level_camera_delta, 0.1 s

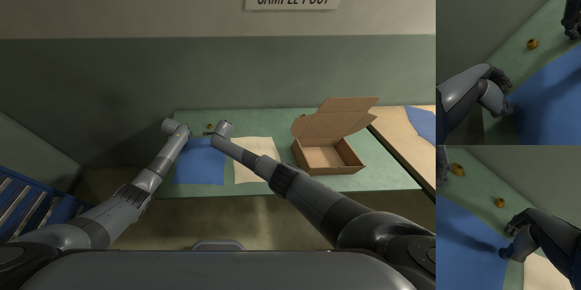R 11 668 572, -2 100 1, 3 -1 100, 40, tips 17 19 123, 26 75 125, 6 75 125, -15 75 121. L -194 667 574, 0 100 0, -4 0 -100, 40, tips 17 -19 123, 26 -75 125, 6 -75 124, -15 -76 121. Base. Head 0 52. Camera 691, 0 79 61, 100 0 0

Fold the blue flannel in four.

R500501500500500500499t500500500i500500500m500500500r500500500 L500501500500500500499t500500500i500501500m500500500r500500500 B500500500
